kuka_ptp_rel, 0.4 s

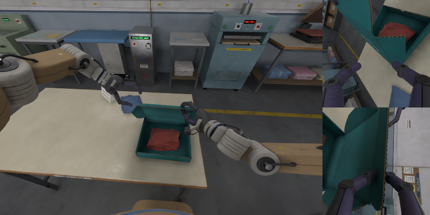R joints 61 40 -102 124 34 -47 57, 470 -68 300, 81 53 -25, 26 5 96, 0, tips 0 -6 145, 0 8 144. L joints 94 21 -114 41 -45 58 73, 553 167 274, 3 -71 -70, -48 60 -64, 62, tips 0 40 146, 0 -39 147. Torso joints 605. Base. Camera 99 5 676, 70 4 -71, 6 -100 0

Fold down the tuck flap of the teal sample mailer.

R: PTP_REL {A1 -3.95, A2 -1.33, A3 -0.99, A4 3.89, A5 10.64, A6 -2.70, A7 -11.44}
L: PTP_REL {A1 0.05, A2 -0.72, A3 -0.35, A4 -1.09, A5 0.05, A6 0.26, A7 0.60}
L: GRIP(61.9)
